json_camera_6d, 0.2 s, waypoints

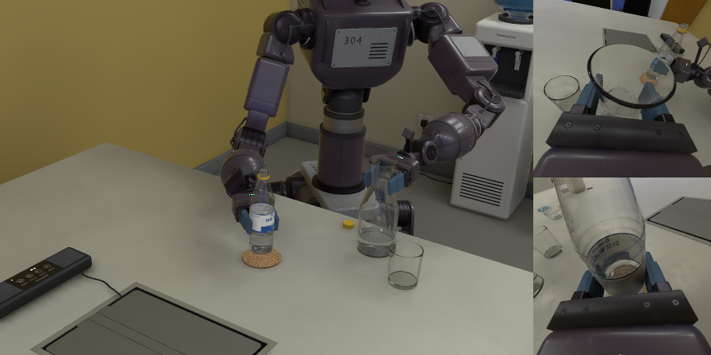R -11 113 1734, 32 54 -78, -94 11 -32, 57. L 279 11 1745, -69 43 -57, -71 -31 63, 61. Camera 918, 2 -91 -41
{"right": {"position": [-0.011, 0.113, 1.734], "rotation": [0.087, -0.834, -0.545, -0.942, 0.110, -0.318], "gripper": 0.057}, "left": {"position": [0.279, 0.011, 1.745], "rotation": [-0.096, -0.848, -0.522, -0.713, -0.307, 0.631], "gripper": 0.061}}

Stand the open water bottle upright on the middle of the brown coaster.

{"right": {"position": [-0.015, 0.131, 1.743], "rotation": [0.077, -0.828, -0.555, -0.947, 0.113, -0.300], "gripper": 0.054}, "left": {"position": [0.279, 0.011, 1.746], "rotation": [-0.095, -0.846, -0.525, -0.713, -0.310, 0.629], "gripper": 0.053}}
